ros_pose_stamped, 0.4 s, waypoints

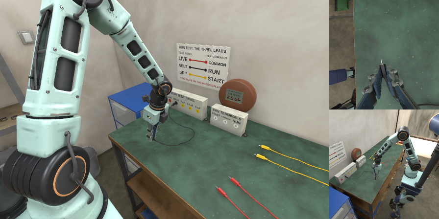R 400 167 72, -6 28 -96, 98 18 0, 13. Base. Camera 47 -326 558, 58 64 -50, 71 -70 -7
pose: {position: {x: 0.4005, y: 0.1670, z: 0.0721}, orientation: {x: -0.634, y: -0.760, z: -0.091, w: 0.113}}
gripper: {position: 0.0134}
base: {forward: 0.0000, left: 0.0000, turn_left: 0.000}

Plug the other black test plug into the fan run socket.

pose: {position: {x: 0.4503, y: 0.1036, z: 0.0921}, orientation: {x: -0.784, y: -0.603, z: -0.114, w: 0.090}}
gripper: {position: 0.0003}
base: {forward: 0.0000, left: 0.0001, turn_left: 0.000}
